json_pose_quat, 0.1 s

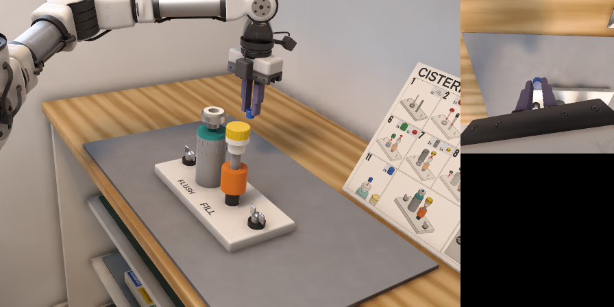R 803 94 133, 0 0 -100, 25 -97 0, 18. Base. Camera 161 -782 595, 50 73 -47, 84 -53 7
{"arm": {"position": [0.803, 0.094, 0.133], "rotation": [0.002, -0.992, -0.126, -0.002], "gripper": 0.018}, "base": [0.000, 0.000, 0.000]}

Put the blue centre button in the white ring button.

{"arm": {"position": [0.765, 0.072, 0.167], "rotation": [0.001, -0.992, -0.126, 0.002], "gripper": 0.014}}
